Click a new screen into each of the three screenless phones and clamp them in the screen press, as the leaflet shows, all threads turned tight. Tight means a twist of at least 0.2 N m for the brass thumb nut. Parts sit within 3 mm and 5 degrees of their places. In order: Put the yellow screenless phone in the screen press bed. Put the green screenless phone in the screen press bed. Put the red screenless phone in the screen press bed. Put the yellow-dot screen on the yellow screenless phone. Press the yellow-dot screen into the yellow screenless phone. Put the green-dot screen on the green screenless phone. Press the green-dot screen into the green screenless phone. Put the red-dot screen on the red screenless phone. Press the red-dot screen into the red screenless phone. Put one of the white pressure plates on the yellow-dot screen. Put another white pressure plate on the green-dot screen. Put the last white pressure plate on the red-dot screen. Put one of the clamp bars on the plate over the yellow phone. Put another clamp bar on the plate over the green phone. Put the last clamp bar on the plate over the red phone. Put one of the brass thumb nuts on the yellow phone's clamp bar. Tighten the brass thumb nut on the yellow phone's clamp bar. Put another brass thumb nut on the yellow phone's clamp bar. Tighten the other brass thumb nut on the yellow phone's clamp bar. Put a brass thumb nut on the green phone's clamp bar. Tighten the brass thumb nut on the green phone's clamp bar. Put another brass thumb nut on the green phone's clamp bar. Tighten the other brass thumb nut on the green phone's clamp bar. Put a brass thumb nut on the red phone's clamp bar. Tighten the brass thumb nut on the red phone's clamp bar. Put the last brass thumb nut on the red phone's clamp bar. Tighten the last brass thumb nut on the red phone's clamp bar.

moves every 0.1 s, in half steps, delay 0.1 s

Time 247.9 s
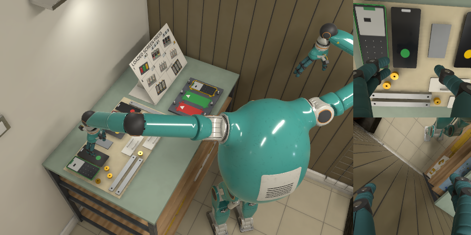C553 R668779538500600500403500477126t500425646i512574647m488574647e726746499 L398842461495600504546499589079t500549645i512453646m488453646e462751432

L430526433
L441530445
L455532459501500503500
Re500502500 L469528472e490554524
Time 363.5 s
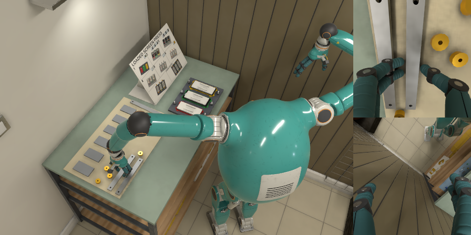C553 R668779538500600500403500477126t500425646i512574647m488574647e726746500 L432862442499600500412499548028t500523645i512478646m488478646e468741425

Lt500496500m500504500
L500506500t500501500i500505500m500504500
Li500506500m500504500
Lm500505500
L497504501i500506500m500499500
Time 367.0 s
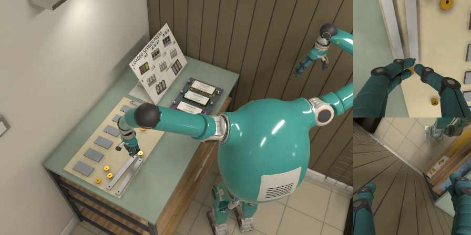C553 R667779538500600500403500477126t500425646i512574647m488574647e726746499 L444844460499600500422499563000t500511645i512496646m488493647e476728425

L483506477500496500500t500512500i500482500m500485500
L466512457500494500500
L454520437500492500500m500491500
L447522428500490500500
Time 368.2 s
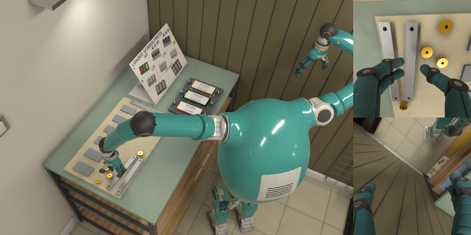C553 R668779538500600500403500477126t500425646i512574647m488574647e726746499 L427851436499600500415499553028t500523645i512478646m488478647e472735421

L521516524
L526520530502502501500
L522520527
L516528516
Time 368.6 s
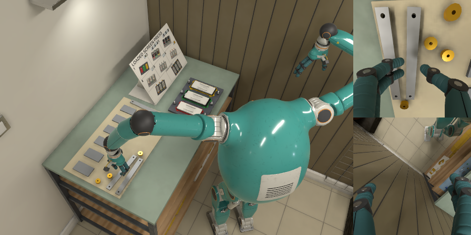C553 R668779538500600500403500477126t500425646i512574647m488574647e726746500 L432855442499600501416498554028t500523645i512478646m488478647e471736423

L506534506
L499530502
L498522499
L498514499499500502500
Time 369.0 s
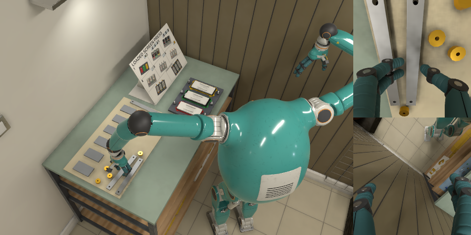C553 R667779538500600500403500477126t500425646i512574647m488574647e726746500 L432862442499600501416498554028t500523645i512478646m488478647e469740425

L500510500
hold
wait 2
L502504501t500496500i500504500m500504500
L502506501
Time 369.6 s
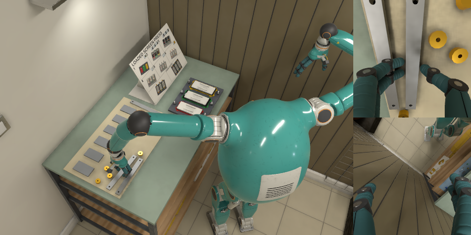C553 R668779538500600500403500477126t500425646i512574647m488574647e726746499 L432862442498600501416498554027t500523645i512478646m488479646e468740426

Lt500495500
L500508500t500495500i500504500m500505500
Lt500494500i500505500m500504500
Lm500499500
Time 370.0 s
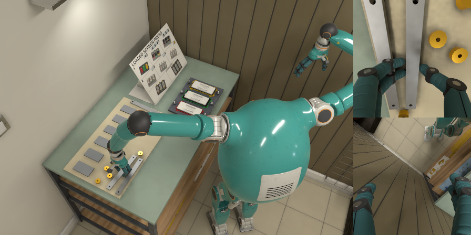C553 R668779538500600500403500477126t500425646i512574647m488574647e726746499 L432862442498600501416498554024t500521646i512479647m488482647e468740426

Lt500493499
L503508499t500496498i500501499m500503499
Lt500494498i500504499m500506499
Lt500492497i500506498m500508498
Lm500507498
hold
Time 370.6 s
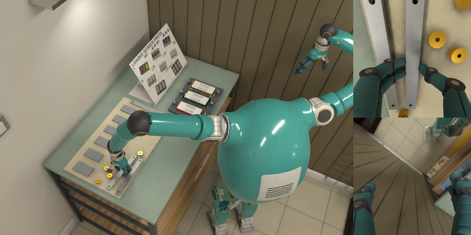C553 R668779538500600500403500477126t500425646i512574647m488574647e726746500 L432862442498600501416497554020t500519646i512482646m488482646e468740426

Li500504499
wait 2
L503504499
L503502499
L503500499
L503496499
L500492500
L498486499
L500478500
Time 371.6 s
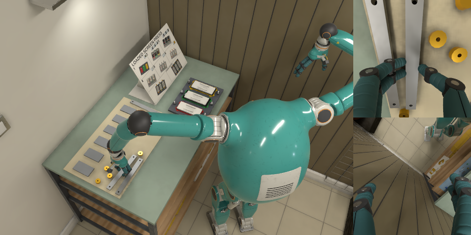C553 R667779538500600500403500477126t500425646i512574647m488574647e726746500 L432861442498600501416498554020t500519646i512482646m488482646e469739425

L499474502
L499480502
hold
hold
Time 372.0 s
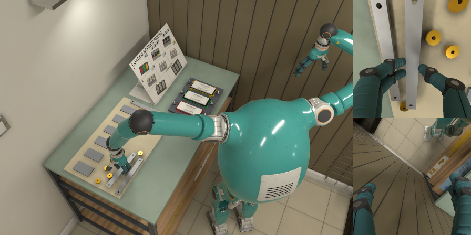C553 R668779538500600500403500477126t500425646i512574647m488574647e726746499 L432857443498600501416498554020t500519646i512482646m488482646e471737424

hold
L501474498
L501446503
L514428522500504500500
L530430542500510500500
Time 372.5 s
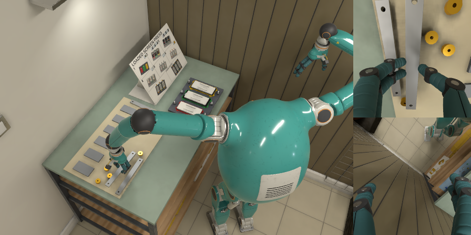C553 R667779538500600500403500477126t500425646i512574647m488574647e726746499 L433850443498600501416498554020t500519646i512482646m488482646e475730422

L548456568500520500500
L564484590500528500500
L570498598500530500500
L570500598500530500500e486508523
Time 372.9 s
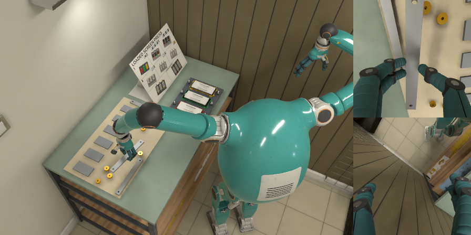C553 R668779538500600500403500477126t500425646i512574647m488574647e726746500 L444842460498600501426498567020t500519646i512482646m488482646e478725426

L570500598500530500500
L569498600500530500500
L569500600500530500500
L571500601502530501500
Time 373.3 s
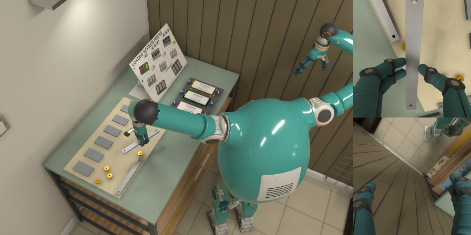C553 R668779538500600500403500477126t500425646i512574647m488574647e726746499 L459842482498600501443498582020t500519646i512482646m488482646e472732431

L571498601502530501500
L569498600502530501500
L566498601502530501500e444646546
L568498602500530500500e459656570
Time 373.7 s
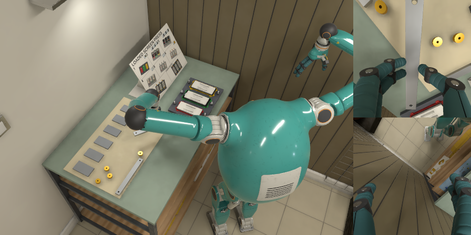C553 R668779538500600500403500477126t500425646i512574647m488574647e726746499 L475842504498600502464498593020t500519646i512482646m488482646e460757439

Re500500500 L569498600500530500500e480640595
L571500601500530500500e500616610
L570494603502532501500
L574506598500530500500
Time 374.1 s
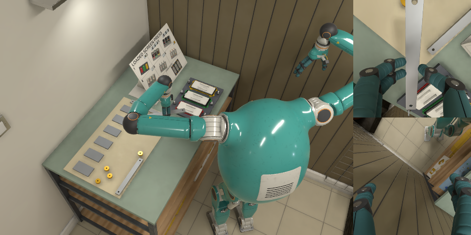C553 R667779538500600500403500477126t500425646i512574647m488574647e726746499 L489841527498600502485498599020t500519646i512482646m488482646e458783462

L572498603502530501500
L571498601499530502500
L571500599499530502500
L571500599502530501500
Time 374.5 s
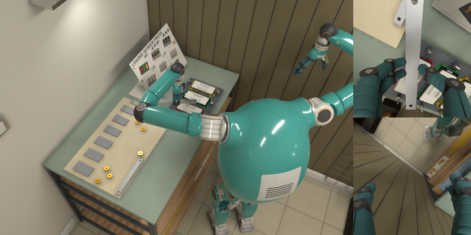C553 R667779538500600500403500477126t500425646i512574647m488574647e726746500 L505842549498600501508499600020t500519646i512482646m488482646e469792487

L571500601503530499500
L571502601502530501500
L568504596500528500500
L563508588500526500500i500505499m500505499
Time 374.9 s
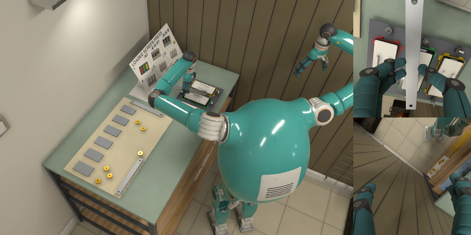C553 R667779538500600500403500477126t500425646i512574647m488574647e726746500 L520842571498600502531499595020t500519646i512482646m488482646e487792508

L554512576502520501500
L545516565502516501500
L533518550503512499500
L525516536503508499500
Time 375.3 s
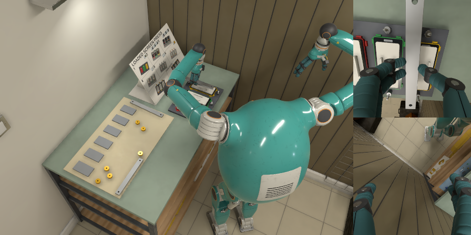C553 R668779538500600500403500477126t500425646i512574647m488574647e726746500 L531845587498600501544500590020t500519646i512482647m488482647e502791519

L512510519
L504502508
hold
hold
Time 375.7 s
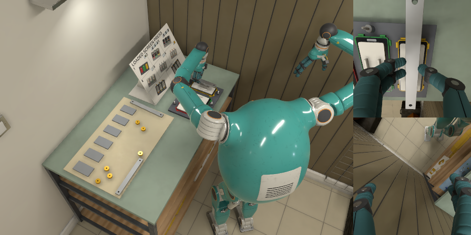C553 R667779538500600500403500477126t500425646i512574647m488574647e726746500 L534847591499600502547499588020t500519646i512482647m488482647e505791521

L513502492498500499500
L531504485496500501500
L538504482496502501500
L536504483496502501500
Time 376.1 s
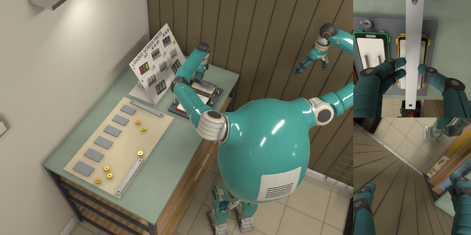C553 R667779538500600500403500477126t500425646i512574647m488574647e726746500 L538847588499600500547500588020t500519646i512482647m488482647e507792521

L520512490
L506518496
L500522500
L500522500
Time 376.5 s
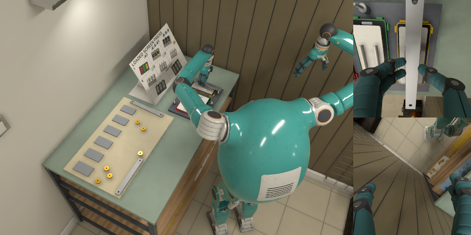C553 R667779538500600500403500477126t500425646i512574647m488574647e726746500 L542850587498600499547502588020t500519646i512482647m488482647e508793521

L500518500
L500514500i500506498m500506498
L500508500
hold
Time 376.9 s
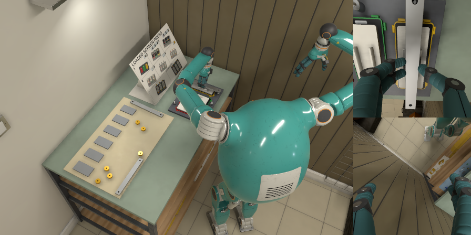C553 R668779538500600500403500477126t500425646i512574647m488574647e726746500 L542854587498600499547502588020t500519646i512482647m488482647e509795521

hold
Lt500495498i500504498m500505498
Lt500498500i500501500m500502500
L500500500t500501500i500499500m500499500
Lt500502500i500498500m500497500
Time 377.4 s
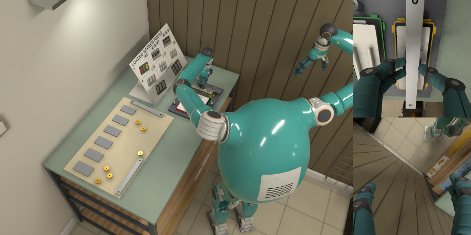C553 R667779538500600500403500477126t500425646i512574647m488574647e726746500 L542854587498600499547502588021t500520646i512481647m488482647e509795521

Lt500503500i500496500m500496500
Lt500505500i500495500m500495500
hold
hold
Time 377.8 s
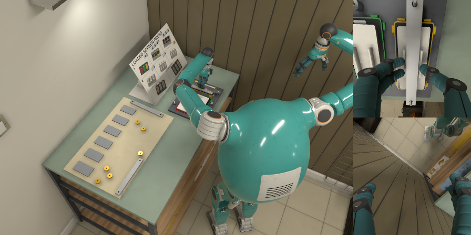C553 R667779538500600500403500477126t500425646i512574647m488574647e726746500 L542854587498600499547502588029t500524646i512477647m488478647e509795521

hold
hold
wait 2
L500472500t500498500i500502500m500502500
L496446494500498500500
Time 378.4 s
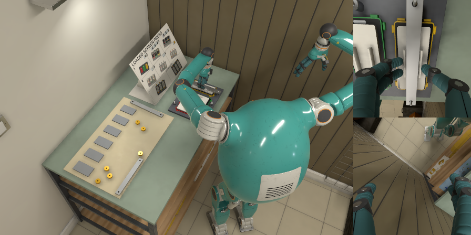C553 R667779538500600500403500477126t500425646i512574647m488574647e726746500 L542852587499600499547502588031t500525646i512476647m488477647e508794521

L476438466500492500500
L455450435500484500500
L439472413500476500500e406512442
L430492397498470499500
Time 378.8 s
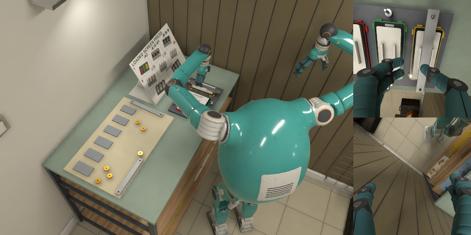C553 R668779538500600500403500477126t500425646i512574647m488574647e726746499 L533842575498600500537501593028t500523646i512478647m488478647e493792513

L427500392498468499500e402500417
L427500392498468499500e406482410
L429502393498468499500e415482403
L430504391498468499500
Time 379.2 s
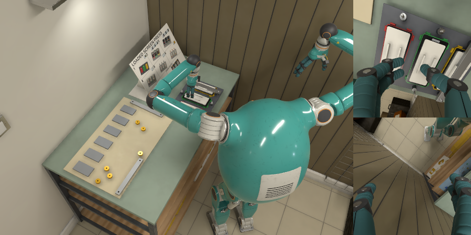C553 R668779538500600500403500477126t500425646i512574647m488574647e726746499 L518842551499600499514501599028t500523646i512478647m488478647e473791493

L427502392498468499500
L427500392498468499500
L429500393498468499500
L431500393498468499500
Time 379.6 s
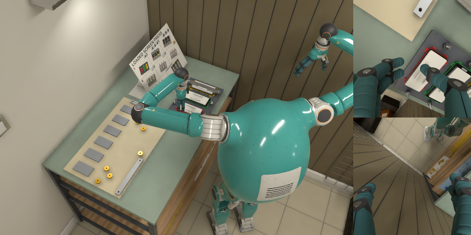C553 R667779538500600500403500477126t500425646i512574647m488574647e726746499 L503842527499600499490501599028t500523646i512478647m488478647e460783467

L431502393498470499500
L431502393498470499500
L429500393498468499500
L431500395498468499500
